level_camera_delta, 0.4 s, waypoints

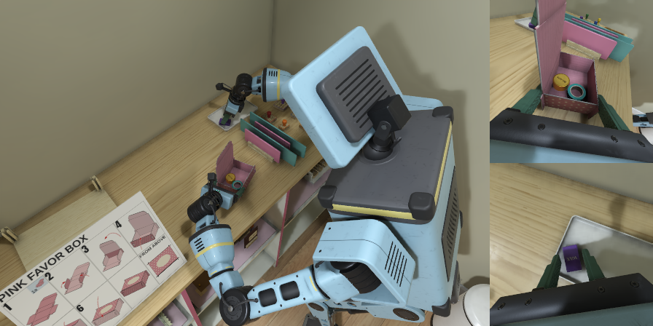R -102 1010 1074, -42 90 7, 17 0 99, 41. L -69 1003 701, 38 50 78, 90 -1 -43, 92. Base. Camera 1867, -1 78 63, 100 1 0

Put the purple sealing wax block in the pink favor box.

R500511500500500500500 L500501500499500500490 B500500500
